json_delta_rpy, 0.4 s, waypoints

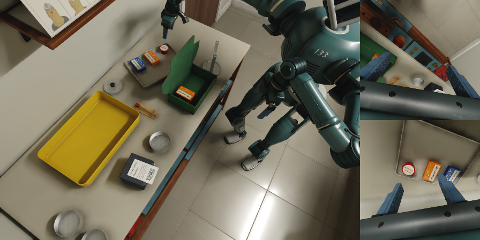R 458 -525 217, 9 -11 -99, 78 62 0, 69. L 362 81 312, 15 -9 -98, 49 87 0, 110. Base. Camera 904 361 1071, -26 -40 -88, -88 47 5

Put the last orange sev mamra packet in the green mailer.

{"right": {"position": {"x": 77.0, "y": -25.7, "z": -95.8}, "rotation": {"roll": -9.3, "pitch": -6.8, "yaw": -26.2}}, "left": {"position": {"x": 0.0, "y": 0.0, "z": -0.2}}, "base": {"forward": 0.1, "left": 0.0, "turn_left": 0.0}}
